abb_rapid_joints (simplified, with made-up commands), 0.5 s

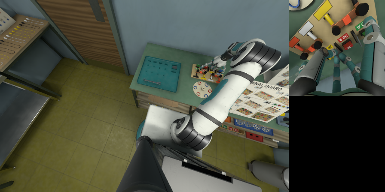R joints 21 56 70 5 45 -22, 725 -240 78, 17 0 -99, 98 -3 17, 7, tips 0 -10 146, 97 -32 141, 8 10 146, -7 9 146, -97 -32 141. Torso joints 698. Base. Camera -3 201 818, 35 10 -93, 28 -96 0
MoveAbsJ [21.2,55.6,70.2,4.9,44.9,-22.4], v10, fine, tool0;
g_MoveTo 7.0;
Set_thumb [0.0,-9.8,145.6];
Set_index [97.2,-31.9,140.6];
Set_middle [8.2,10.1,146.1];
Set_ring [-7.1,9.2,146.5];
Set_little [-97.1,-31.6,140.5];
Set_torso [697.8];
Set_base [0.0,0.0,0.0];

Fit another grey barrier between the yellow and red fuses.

MoveAbsJ [21.0,55.6,70.3,4.8,44.8,-22.2], v10, fine, tool0;
g_MoveTo 0.0;
Set_thumb [0.0,-8.8,144.6];
Set_index [97.3,-32.0,140.5];
Set_middle [2.2,7.1,143.1];
Set_ring [-2.1,7.2,143.5];
Set_base [0.0,0.1,0.0];
